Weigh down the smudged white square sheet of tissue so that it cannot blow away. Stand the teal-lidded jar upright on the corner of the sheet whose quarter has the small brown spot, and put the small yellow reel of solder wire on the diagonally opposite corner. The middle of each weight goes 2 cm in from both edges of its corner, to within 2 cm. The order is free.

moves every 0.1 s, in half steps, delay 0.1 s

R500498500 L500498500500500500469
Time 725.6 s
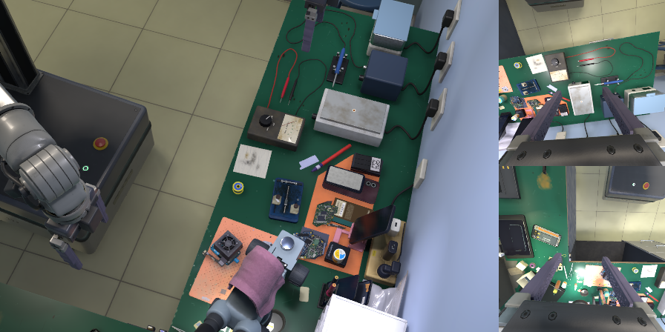C561 R439730334500600500536500593080e422667352 L542730454500600500536500593080e519667463

R500498502498502496500 L494498494498502496500
R502498502498504490500 L487498483496504492500
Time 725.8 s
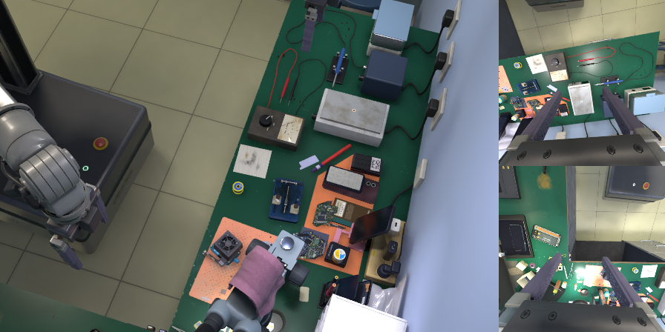C561 R440730334500600500536500593080e422667352 L542730453501600500536500593080e518667463

R504496502493508482500 L474496467493506484500
R508492500489512475500 L466492452491508476500
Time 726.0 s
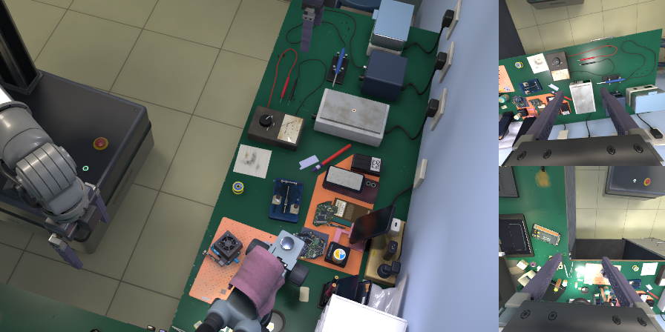C561 R440730334505600498538500592080e419667353 L540730451505600498538500592062e514667462

R510488500487514471500 L457488438487510471500
R510482500484516467500 L453484430484512467500
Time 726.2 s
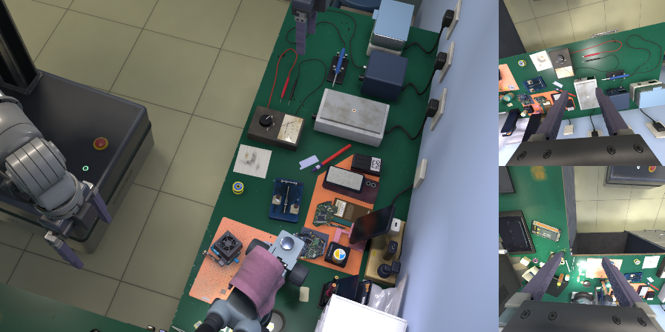C561 R441729334515599493543500590080e415667357 L536729445514599494541500591049e505667459

R512476499482516465500 L448478426482514467500
R510472500480518465500 L448474426482514467500
